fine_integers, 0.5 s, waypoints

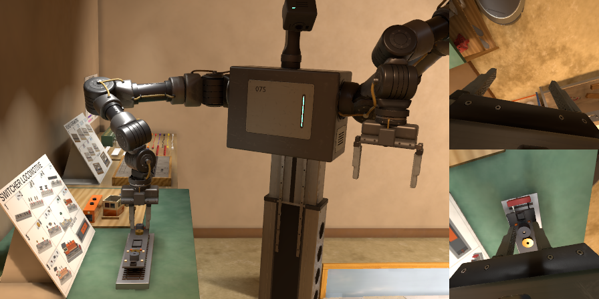R 383 -337 71, 0 0 -100, -55 84 0, 35. L 440 366 349, 0 0 -100, 0 100 0, 110. Base. Camera 1477 490 605, -88 -44 -21, -45 89 4
38295,-33655,7057,8993,-30079,-13,3537,43952,36648,34901,7,-31414,1,11000,0,0,0

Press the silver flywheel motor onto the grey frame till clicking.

36267,-36058,10809,7278,-30545,-15,3837,43960,36662,34895,7,-31415,1,11000,1,-7,5
